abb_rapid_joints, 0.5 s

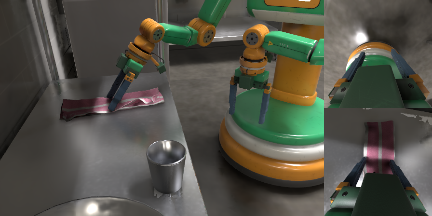R joints 16 17 7 90 -1 -76 30, 457 -354 319, 49 -32 -81, -61 -79 -5, 72. L joints 37 1 -83 96 37 -98 88, 224 -40 266, 0 0 -100, 0 -100 0, 80. Torso joints 299. Camera 901 220 682, -66 -57 -49, -63 77 -4
T_ROB_R: MoveAbsJ [16.3,16.9,7.3,89.7,-0.7,-75.6,30.4], vmax, fine, tool0;
T_ROB_R: g_MoveTo 72.0;
T_ROB_L: MoveAbsJ [36.8,0.5,-83.4,95.8,37.0,-98.2,87.9], vmax, fine, tool0;
T_ROB_L: g_MoveTo 80.0;
Set_torso [299.0];

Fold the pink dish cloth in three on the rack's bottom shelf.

T_ROB_R: MoveAbsJ [14.9,18.4,8.7,95.8,2.6,-80.5,27.9], vmax, fine, tool0;
T_ROB_R: g_MoveTo 61.9;
T_ROB_L: MoveAbsJ [36.8,0.5,-83.4,95.9,37.0,-98.3,87.9], vmax, fine, tool0;
